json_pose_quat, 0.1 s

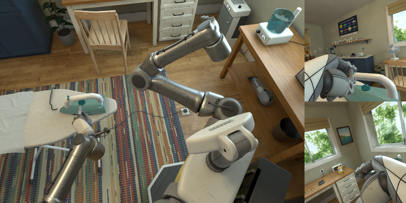R 381 -459 1361, 79 -24 -56, -15 -97 21, 104, tips 9 -10 133, 25 112 135, 7 113 135, -11 113 131. L 643 75 1044, 44 -54 -72, -88 -8 -47, 0, tips 27 -85 103, 30 -114 134, 5 -44 70, -11 -41 63. Camera 125 247 1925, 29 -42 -86, -82 -57 0
{"right": {"position": [0.381, -0.459, 1.361], "rotation": [0.128, 0.884, -0.019, 0.449], "gripper": 0.104, "thumb": [0.009, -0.010, 0.133], "index": [0.025, 0.112, 0.135], "middle": [0.007, 0.113, 0.135], "ring": [-0.011, 0.113, 0.131]}, "left": {"position": [0.643, 0.075, 1.044], "rotation": [0.026, 0.632, -0.678, 0.374], "gripper": 0.000, "thumb": [0.027, -0.085, 0.103], "index": [0.030, -0.114, 0.134], "middle": [0.005, -0.044, 0.070], "ring": [-0.011, -0.041, 0.063]}}

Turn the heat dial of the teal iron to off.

{"right": {"position": [0.381, -0.458, 1.361], "rotation": [0.129, 0.884, -0.020, 0.449]}, "left": {"position": [0.669, 0.084, 1.018], "rotation": [-0.023, 0.583, -0.723, 0.370], "index": [0.031, -0.119, 0.132], "middle": [0.006, -0.043, 0.069]}}
